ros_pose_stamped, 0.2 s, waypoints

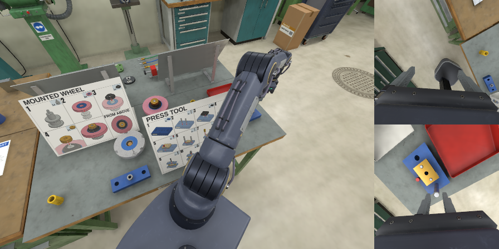R 85 -785 138, 0 0 -100, 56 -83 0, 30. L 359 478 327, 0 0 -100, 42 -91 0, 110. Base. Head -52 55. Camera 16 -58 739, 36 -45 -82, -78 -62 0
right_pose: {position: {x: 0.0850, y: -0.7849, z: 0.1384}, orientation: {x: 0.956, y: 0.294, z: -0.002, w: 0.000}}
right_gripper: {position: 0.0296}
left_pose: {position: {x: 0.3590, y: 0.4781, z: 0.3272}, orientation: {x: -0.976, y: -0.217, z: -0.001, w: 0.001}}
left_gripper: {position: 0.1100}
base: {forward: 0.0000, left: 0.0000, turn_left: 0.000}
head: {pan: -0.902, tilt: 0.954}

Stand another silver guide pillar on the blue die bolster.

right_pose: {position: {x: 0.1110, y: -0.7682, z: 0.1678}, orientation: {x: 0.956, y: 0.294, z: -0.001, w: -0.001}}
right_gripper: {position: 0.0376}
left_pose: {position: {x: 0.3591, y: 0.4782, z: 0.3272}, orientation: {x: -0.976, y: -0.217, z: -0.001, w: 0.000}}
